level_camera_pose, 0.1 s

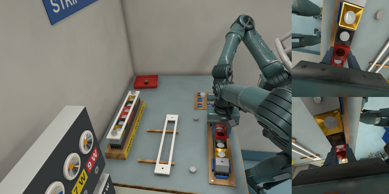R 235 625 684, -11 86 -50, 98 0 -21, 30. L 220 635 623, -1 100 1, -98 -1 22, 42. Base. Camera 715, -7 56 83, 99 12 0
R559656421489586450598500479030 L555659406499600501402499522042 B500500500

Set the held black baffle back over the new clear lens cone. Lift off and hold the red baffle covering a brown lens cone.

R559659421489587451598500479030 L555659406499600501402499522032
